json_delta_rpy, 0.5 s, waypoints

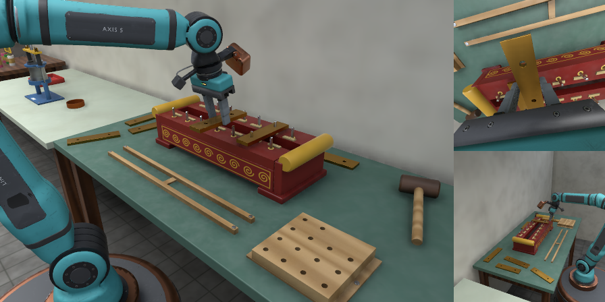R 453 -114 954, 20 2 -98, -7 100 0, 42. Camera -94 -809 1280, 57 70 -43, 76 -65 -3

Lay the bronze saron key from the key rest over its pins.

{"arm": {"position": {"x": 123.3, "y": -101.2, "z": -11.0}, "rotation": {"roll": -0.2, "pitch": -0.3, "yaw": -0.1}, "grip": 0.01}}
